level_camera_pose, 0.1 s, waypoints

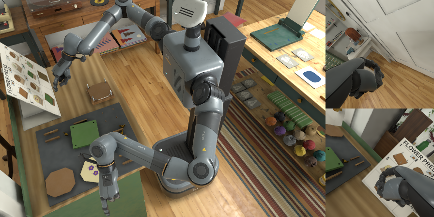R -492 891 876, 0 100 0, -78 0 -62, 0, tips 35 77 94, 30 110 120, 6 40 65, -13 37 60. L -199 945 318, 6 100 0, -16 1 99, 0, tips 36 -77 95, 30 -110 121, 6 -41 65, -13 -37 60. Base. Camera 1046, 0 78 62, 100 0 0
R377723469500600500422500438000t500500500i500500500m500500500r500500500 L450736329506600500484501599000t500500500i500500500m500500500r500500500 B500500500

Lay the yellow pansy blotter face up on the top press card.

R376722470500600500422500438000t501500500i501501500m500500501 L451736329506600500479501598000t501500501
